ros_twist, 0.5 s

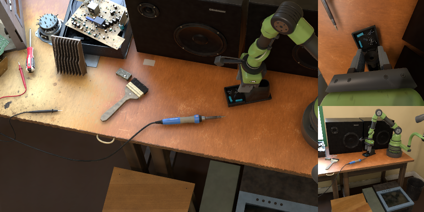R 287 -72 68, 19 7 -98, 29 -96 -2, 36. Camera 208 779 1516, 20 -43 -88, -96 -24 -10

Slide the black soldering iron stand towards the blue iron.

twist: {linear: {x: 0.028, y: 0.011, z: 0.000}, angular: {x: 0.00, y: 0.00, z: 0.00}}
gripper: {position: 0.032}
